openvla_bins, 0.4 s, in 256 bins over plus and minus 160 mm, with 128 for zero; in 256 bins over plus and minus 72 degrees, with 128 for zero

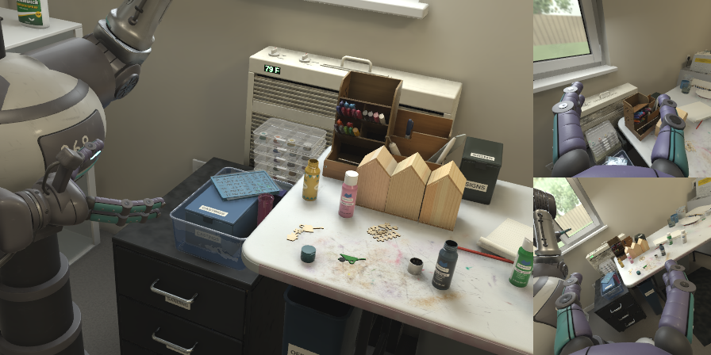R -146 0 597, 60 -28 75, 69 66 -31, 83, tips 0 -49 96, 8 48 97, -8 48 97. L -69 -406 1116, 85 -19 49, 51 57 -65, 79, tips 0 45 98, 8 -45 98, -8 -45 98. Camera 660, 7 -88 -48

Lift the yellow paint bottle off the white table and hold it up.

166 161 178 121 132 123 191 128 142 130 128 117 130 128 117 130 170 182 173 134 138 114 187 128 113 130 128 140 130 128 140 130
